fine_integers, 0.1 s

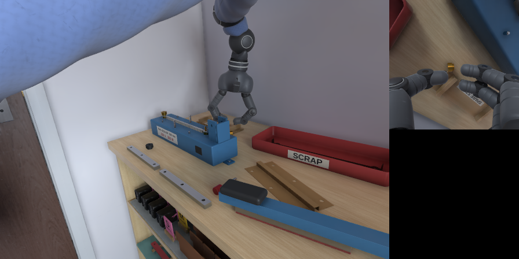R 847 10 48, -12 14 -98, -64 75 18, 18, tips 0 -21 158, 15 20 160, -15 20 160. Camera 263 -570 339, 56 75 -35, 77 -62 -10
84724,1013,4781,10636,-28765,-2631,1844,0,-2130,15819,1517,1975,15976,-1517,1953,15997

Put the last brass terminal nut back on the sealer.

84640,1057,3483,10655,-28762,-2635,1923,0,-2111,15761,1517,2064,15999,-1517,2025,16033
